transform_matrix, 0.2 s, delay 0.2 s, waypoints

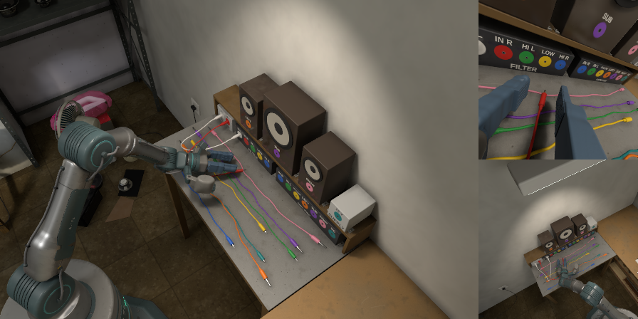R 654 312 56, 92 -17 -37, -12 -98 14, 47. Base. Camera 456 -517 1167, 16 60 -78, 95 -30 -3
matrix: 0.383 -0.124 0.915 0.654 0.086 -0.982 -0.169 0.312 0.920 0.144 -0.366 0.056; gripper: 0.047
base: 0.000 0.000 0.000

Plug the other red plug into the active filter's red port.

matrix: 0.383 -0.122 0.916 0.665 0.085 -0.983 -0.166 0.316 0.920 0.141 -0.366 0.045; gripper: 0.019
